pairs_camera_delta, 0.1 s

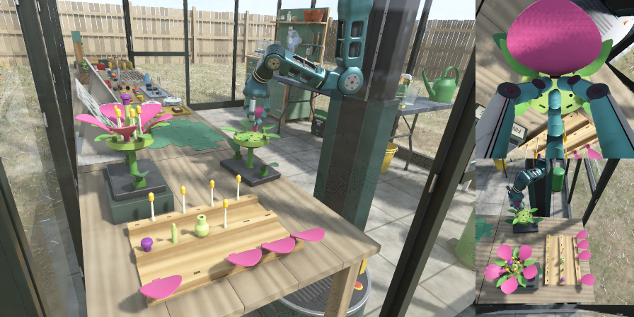R 62 -141 1079, -4 91 41, 66 34 -67, 9, tips 0 -13 153, 11 6 153, -12 7 153. Base. Camera 509, 4 -91 -41

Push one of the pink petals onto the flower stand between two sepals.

position x=+1 y=+0 z=+3 grip=-9 thumb thumb_x=+0 thumb_y=+5 thumb_z=+0 index index_x=-5 index_y=-3 index_z=+0 middle middle_x=+5 middle_y=-3 middle_z=+0
